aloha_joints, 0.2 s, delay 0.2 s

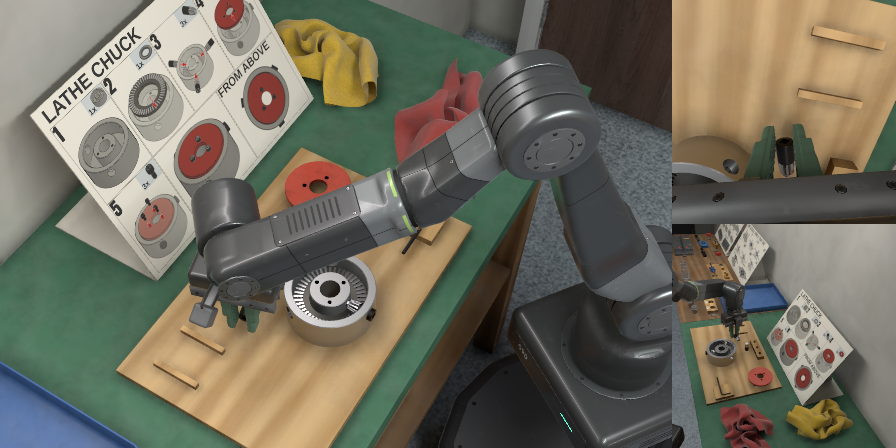R joints 11 37 73 0 70 117, 577 -171 51, 0 0 -100, 79 -62 0, 17. Torso joints 347. Camera 715 489 1147, -23 -55 -80, -92 39 -1
[0.198, 0.638, 1.272, -0.001, 1.228, 2.038, 0.15, 0.347]

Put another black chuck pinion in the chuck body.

[0.171, 0.611, 1.305, -0.003, 1.220, 2.771, 0.00, 0.347]
